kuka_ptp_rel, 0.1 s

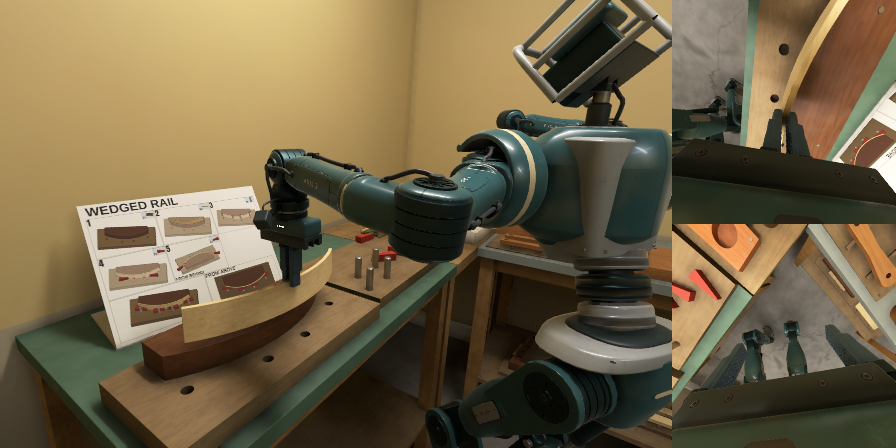R joints 107 42 -88 113 -73 97 -107, 391 -143 251, 0 0 -100, 0 -100 0, 110. L joints 94 131 -88 116 90 -97 108, 140 574 157, -1 0 -100, 83 55 -1, 8. Torso joints 331. Base. Camera -487 716 437, 91 -33 -26, -34 -94 2

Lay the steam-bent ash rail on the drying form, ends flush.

L: PTP_REL {A1 0.06, A2 0.57, A3 -1.84, A4 -1.07, A5 -0.90, A6 1.97, A7 -1.62}
L: GRIP(0.0)
